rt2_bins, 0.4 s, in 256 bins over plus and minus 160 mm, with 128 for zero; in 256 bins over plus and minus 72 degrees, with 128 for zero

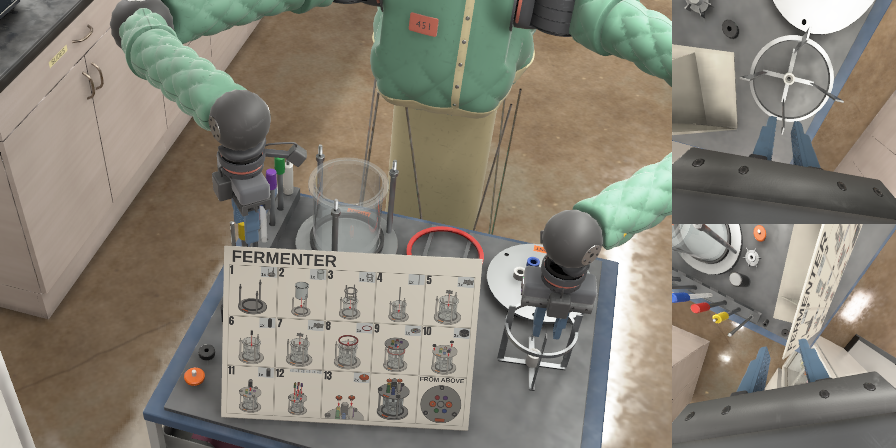R 909 -197 317, 0 0 -100, 77 63 0, 41. L 858 306 164, 0 0 -100, -9 100 0, 22. Base. Camera 1897 184 1304, -71 -17 -68, -25 97 2

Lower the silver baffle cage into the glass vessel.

0 128 128 128 128 128 128 160 128 128 113 128 128 128 204 128 128 128
